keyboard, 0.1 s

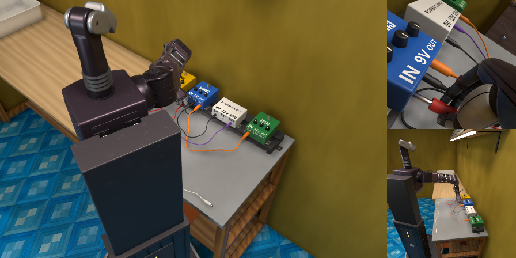R -43 1070 1152, 17 98 10, 70 -5 -71, 9, tips 11 27 104, 18 48 106, 4 50 105, -9 36 47, -18 35 43. Base. Camera 1136, 0 73 68, 100 0 0

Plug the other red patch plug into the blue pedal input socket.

> d2 w3 x9 thumb 0 1 -1 index 0 -1 -1
